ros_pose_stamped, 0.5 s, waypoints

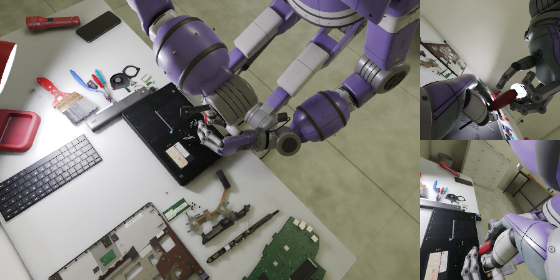R 361 70 161, 3 1 -100, -59 -81 -3, 30, tips 15 24 125, 24 68 126, 6 70 126, -10 40 66. L 367 63 106, 21 -98 -2, -98 -21 -5, 10, tips 16 -30 125, 21 -55 126, 4 -55 125, -9 -34 99. Base. Camera 655 340 788, -35 -30 -89, -76 65 8
right_pose: {position: {x: 0.3610, y: 0.0696, z: 0.1606}, orientation: {x: -0.950, y: 0.311, z: -0.011, w: 0.011}}
right_gripper: {position: 0.0301}
right_thumb: {thumb_x: 0.0154, thumb_y: 0.0242, thumb_z: 0.1248}
right_index: {index_x: 0.0242, index_y: 0.0685, index_z: 0.1258}
right_middle: {middle_x: 0.0061, middle_y: 0.0701, middle_z: 0.1259}
right_ring: {ring_x: -0.0102, ring_y: 0.0402, ring_z: 0.0660}
left_pose: {position: {x: 0.3669, y: 0.0630, z: 0.1063}, orientation: {x: 0.544, y: -0.461, z: 0.556, w: 0.427}}
left_gripper: {position: 0.0097}
left_thumb: {thumb_x: 0.0159, thumb_y: -0.0298, thumb_z: 0.1249}
left_index: {index_x: 0.0210, index_y: -0.0546, index_z: 0.1257}
left_middle: {middle_x: 0.0037, middle_y: -0.0545, middle_z: 0.1251}
left_ring: {ring_x: -0.0093, ring_y: -0.0343, ring_z: 0.0992}
base: {forward: 0.0000, left: 0.0000, turn_left: 0.000}

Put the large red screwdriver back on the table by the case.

right_pose: {position: {x: 0.3603, y: 0.0726, z: 0.1552}, orientation: {x: -0.949, y: 0.315, z: -0.007, w: 0.012}}
right_gripper: {position: 0.0000}
right_thumb: {thumb_x: 0.0185, thumb_y: 0.0577, thumb_z: 0.1126}
right_index: {index_x: 0.0211, index_y: 0.0484, index_z: 0.1197}
right_middle: {middle_x: 0.0052, middle_y: 0.0514, middle_z: 0.1185}
right_ring: {ring_x: -0.0102, ring_y: 0.0402, ring_z: 0.0630}
left_pose: {position: {x: 0.3671, y: 0.0631, z: 0.1062}, orientation: {x: 0.544, y: -0.461, z: 0.556, w: 0.427}}
left_gripper: {position: 0.0095}
left_thumb: {thumb_x: 0.0159, thumb_y: -0.0299, thumb_z: 0.1249}
left_index: {index_x: 0.0212, index_y: -0.0550, index_z: 0.1253}
left_middle: {middle_x: 0.0037, middle_y: -0.0536, middle_z: 0.1242}
left_ring: {ring_x: -0.0103, ring_y: -0.0352, ring_z: 0.0998}
base: {forward: 0.0000, left: 0.0002, turn_left: 0.000}
